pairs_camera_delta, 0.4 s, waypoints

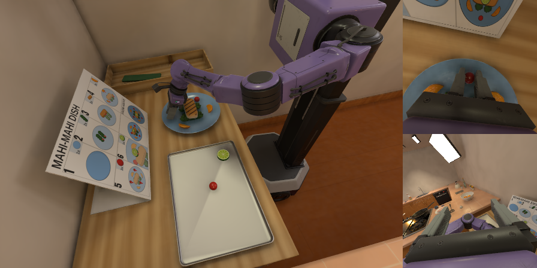R 77 -464 432, -12 81 -58, -98 1 21, 94. L -139 -89 825, -34 67 66, -21 -74 64, 24. Camera 593, -7 -64 -77

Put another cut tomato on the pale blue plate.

R: position x=+0 y=+0 z=+0 | L: position x=+0 y=+0 z=+0 rotation rx=-0.1 ry=+0.5 rz=-0.4 grip=+20
